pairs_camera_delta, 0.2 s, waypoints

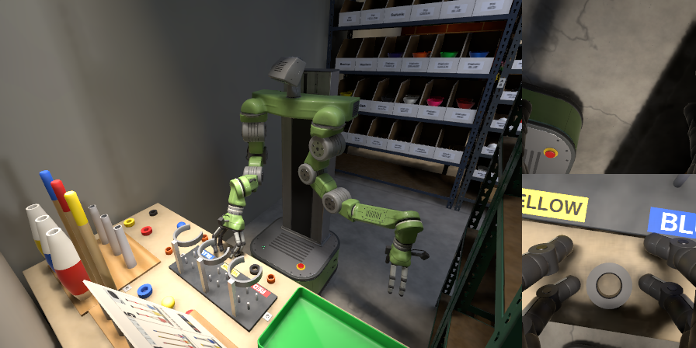R -134 299 1006, -21 98 -2, -87 -18 45, 53, tips 18 -35 147, 18 35 147, -18 34 147, -18 -34 147. L 512 391 1005, 4 89 45, -34 44 -83, 126, tips 18 74 147, 18 -74 147, -18 -74 147, -18 74 147. Base. Camera 1341, -5 -89 -45

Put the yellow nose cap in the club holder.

R: position x=-1 y=-32 z=-9 grip=+1 thumb thumb_x=+0 thumb_y=+1 thumb_z=+0 index index_x=+0 index_y=+0 index_z=+0 middle middle_x=+0 middle_y=+0 middle_z=+0 ring ring_x=+0 ring_y=+0 ring_z=+0 | L: position x=+0 y=+0 z=+0 | base forward=+0 left=+0 turn_left=+0.0
